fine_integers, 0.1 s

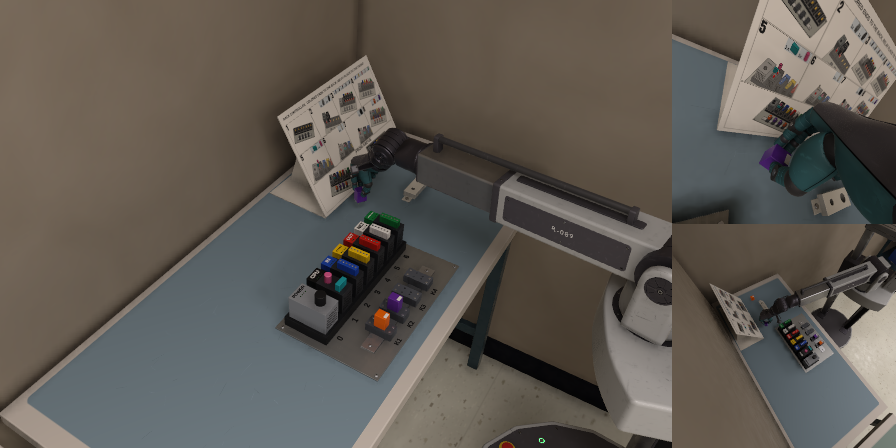R 707 -388 84, 0 0 -100, 62 -79 0, 17, tips 15 32 121, 24 65 123, 7 64 122, -8 28 65, -17 31 56. Base. Camera 448 968 1142, 18 -74 -65, -97 -24 1
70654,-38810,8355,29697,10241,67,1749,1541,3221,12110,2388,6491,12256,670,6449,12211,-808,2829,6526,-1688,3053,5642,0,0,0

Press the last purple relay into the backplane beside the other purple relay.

70632,-38860,8756,29701,10244,59,276,1639,4453,11697,2240,5934,12105,617,5767,11964,-809,2928,6230,-1643,3054,5669,-5,1,-1
